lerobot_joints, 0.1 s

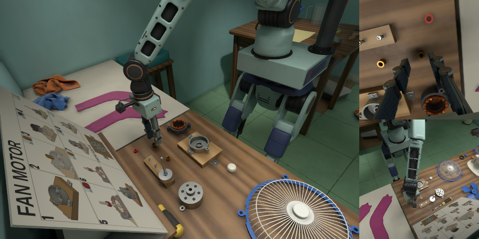R joints -4 53 -27 95 34 40 -40, 539 -135 816, 0 0 -100, 0 -100 0, 40. Torso joints 380. Base. Camera 789 385 1338, -46 -63 -63, -76 65 -10
{"j1.pos": -4.2, "j2.pos": 53.2, "j3.pos": -26.6, "j4.pos": 95.0, "j5.pos": 33.9, "j6.pos": 40.1, "j7.pos": -39.8, "grip.pos": 29, "t1.pos": 380.0, "forward.pos": 0.0, "left.pos": 0.0, "turn_left.pos": 0.0}

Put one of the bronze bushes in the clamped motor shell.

{"j1.pos": -2.6, "j2.pos": 54.3, "j3.pos": -25.4, "j4.pos": 94.5, "j5.pos": 34.7, "j6.pos": 39.0, "j7.pos": -41.0, "grip.pos": 29, "t1.pos": 380.0, "forward.pos": 0.0, "left.pos": 0.0, "turn_left.pos": 0.0}
